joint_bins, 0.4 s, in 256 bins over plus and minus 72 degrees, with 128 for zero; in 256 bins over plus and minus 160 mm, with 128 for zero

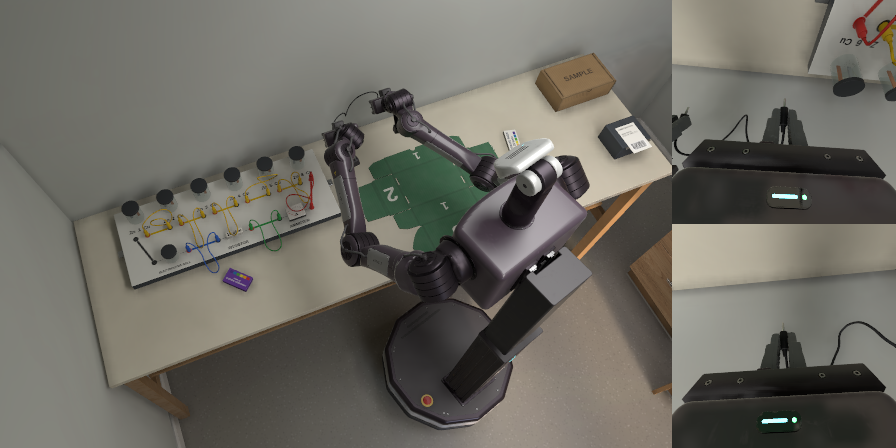R joints 38 0 -23 72 32 -72 5, 732 -152 1044, 62 -17 -77, 26 97 -1, 11. L joints 46 9 -31 70 -41 -60 57, 719 48 1043, 62 -17 -77, 26 97 0, 10. Torso joints 837. Base. Camera -195 720 2612, 37 -27 -89, -60 -80 0

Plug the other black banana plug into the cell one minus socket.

130 127 126 126 129 128 129 0 128 129 129 128 127 130 128 0 128 133 143 130
